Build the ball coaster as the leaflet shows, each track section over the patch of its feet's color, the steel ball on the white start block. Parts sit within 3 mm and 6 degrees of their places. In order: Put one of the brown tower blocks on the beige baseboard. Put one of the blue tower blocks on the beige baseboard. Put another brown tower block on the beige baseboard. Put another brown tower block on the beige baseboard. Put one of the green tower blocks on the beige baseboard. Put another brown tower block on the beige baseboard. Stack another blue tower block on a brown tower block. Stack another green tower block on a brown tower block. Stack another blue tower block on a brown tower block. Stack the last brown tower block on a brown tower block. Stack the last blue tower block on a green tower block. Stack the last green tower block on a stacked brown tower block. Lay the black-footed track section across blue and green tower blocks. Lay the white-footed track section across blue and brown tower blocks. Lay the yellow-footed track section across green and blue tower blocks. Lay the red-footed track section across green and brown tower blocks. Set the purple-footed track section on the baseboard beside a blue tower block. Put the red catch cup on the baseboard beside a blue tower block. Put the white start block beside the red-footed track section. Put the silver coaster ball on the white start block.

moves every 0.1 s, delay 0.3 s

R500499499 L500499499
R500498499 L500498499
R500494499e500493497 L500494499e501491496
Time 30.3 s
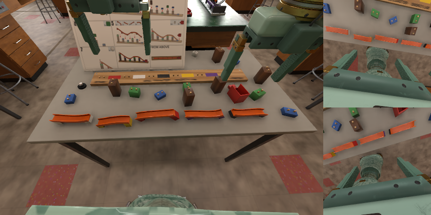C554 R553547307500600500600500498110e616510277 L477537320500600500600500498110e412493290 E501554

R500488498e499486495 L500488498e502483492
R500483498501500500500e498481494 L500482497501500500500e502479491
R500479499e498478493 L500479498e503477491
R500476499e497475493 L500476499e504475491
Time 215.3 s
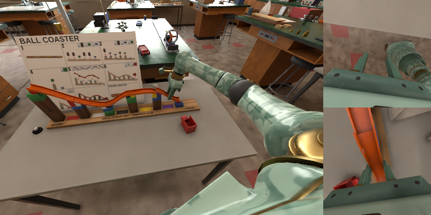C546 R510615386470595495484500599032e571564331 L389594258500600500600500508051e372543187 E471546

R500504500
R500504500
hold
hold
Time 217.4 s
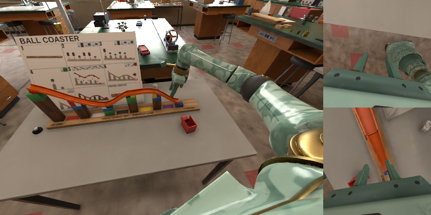C546 R514604380474596501502499600047e579559330 L389594258500600500600500508051e372543187 E471546

R513504484499517496500
R513505484498517496500
R513506484498517496500
R512507484498517496500
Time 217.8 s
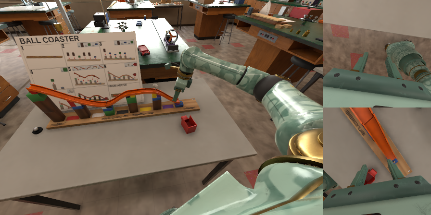C546 R520605373480598507529499596072e587558327 L389594258500600500600500508051e372543187 E471546

R512507484498518497500
R512507484498518497500
R512507484497517497500
R512507484497517497500
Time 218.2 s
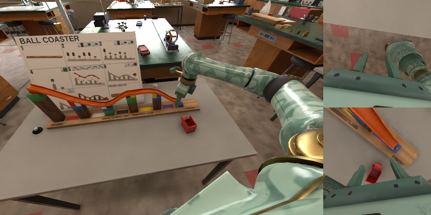C546 R525608366488599508554500584072e593556325 L389594258500600500600500508051e372543187 E471546

R512508484497517497500
R512508485497517497500
R511509485496517498500
R510510485496517498500
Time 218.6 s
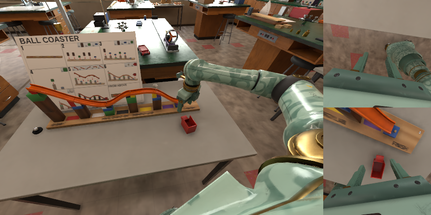C546 R530611359494600507575500567072e597555322 L389594258500600500600500508051e372543187 E471546

R509512486497517498500
R507513488497515498500
R505514493498509499500
R503515496
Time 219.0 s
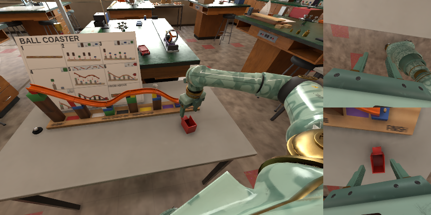C546 R535616353499600502590500545072e600554320 L389594258500600500600500508051e372543187 E471546

R501509498
R501503499
R500500500500500500500
R500499500
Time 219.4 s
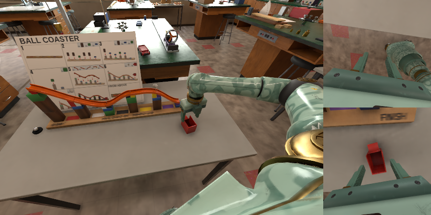C546 R537622350500600500594500534072e601555319 L389594258500600500600500508051e372543187 E471546

hold
hold
R500505499500500501500
R499511499
R499516499
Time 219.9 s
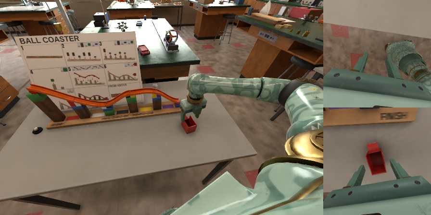C546 R537622350500600500594500534072e601556319 L389594258500600500600500508051e372543187 E471546

R499518499500500501500
R500516500
R500512499
R500506499
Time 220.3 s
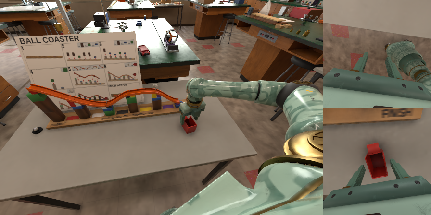C546 R536628350499600500594501534072e600558319 L389594258500600500600500508051e372543187 E471546

hold
hold
R500499500501500500464
hold
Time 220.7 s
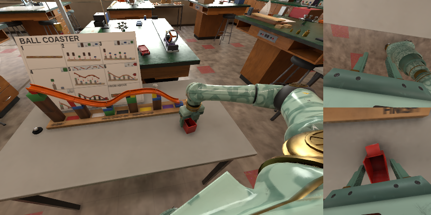C546 R536632350499600500594501534072e600560319 L389594258500600500600500508051e372543187 E471546

hold
hold
hold
hold
R500491500
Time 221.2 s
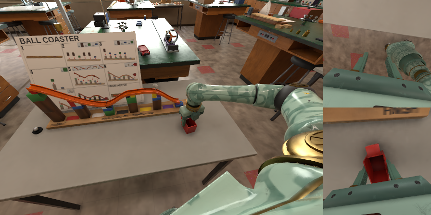C546 R536632350499600501594501534049e600560319 L389594258500600500600500508051e372543187 E471546

R500481500
R501471504499498500500
R502466508499495500500
R502471510500489500500
R503480512500484500500
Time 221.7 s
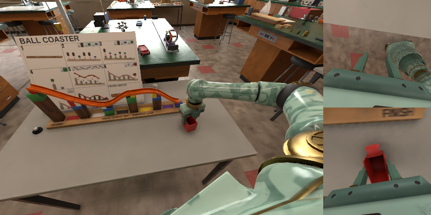C546 R536627350499600501594501534049e601558319 L389594258500600500600500508051e372543187 E471546

R503486514499483500500
R503489516500482500500
R504491518500482500500
R504492518500482500500
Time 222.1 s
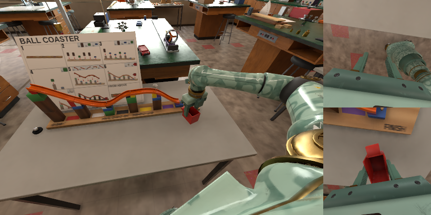C546 R538616355498600500586501551049e601554320 L389594258500600500600500508051e372543187 E471546

R504495518500482499500
R504497519501482499500
R504498519501482500500
R504498519500482500500
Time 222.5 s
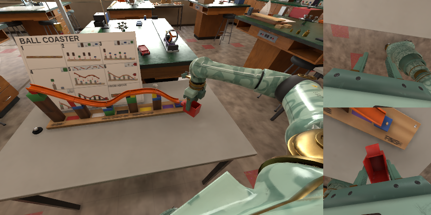C546 R539612363499600499568502573049e599554321 L389594258500600500600500508051e372543187 E471546

R504499520500482500500
R504499520501482500500
R504500519501482500500
R504500519500482500500
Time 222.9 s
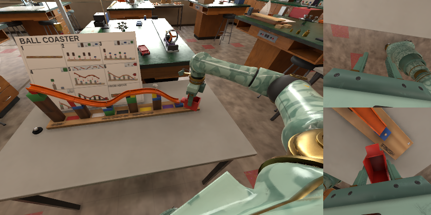C546 R541611372499600499545501589049e595555323 L389594258500600500600500508051e372543187 E471546

R504500519500482500500
R504502519501482500500
R504503518501482500500
R504505518501482500500
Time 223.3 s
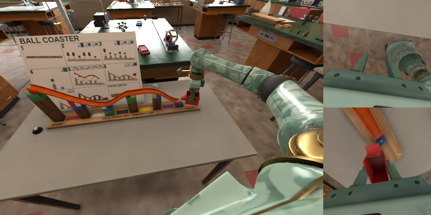C546 R543612381499600499518501598049e590557326 L389594258500600500600500508051e372543187 E471546

R503513515501485500500
R502519512501489500500
R501521506501494500500
R501519501
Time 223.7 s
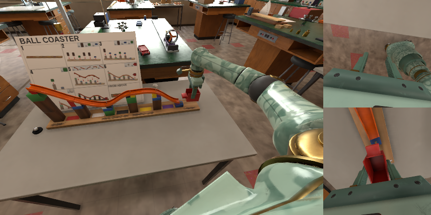C546 R544614389499600499491501600049e584559328 L389594258500600500600500508051e372543187 E471546

R501511500
hold
hold
hold
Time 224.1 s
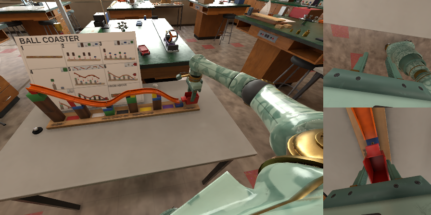C546 R545623391500600500483500599049e580562328 L389594258500600500600500508051e372543187 E471546

hold
R496502499499500500500
R492505499
R492505499
R495503499500501501500
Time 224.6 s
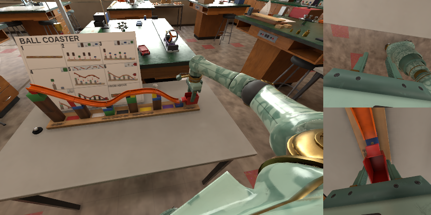C546 R545623391499600500483500599049e580563328 L389594258500600500600500508051e372543187 E471546

R498503499
R499504500
R500505500
R500505500
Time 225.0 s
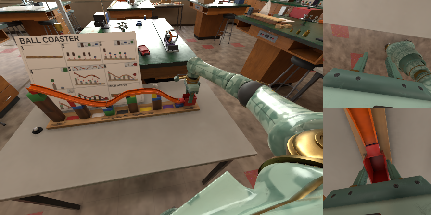C546 R542625391499600499484501599049e578564329 L389594258500600500600500508051e372543187 E471546

R500505500
R500504500500500500500
hold
hold
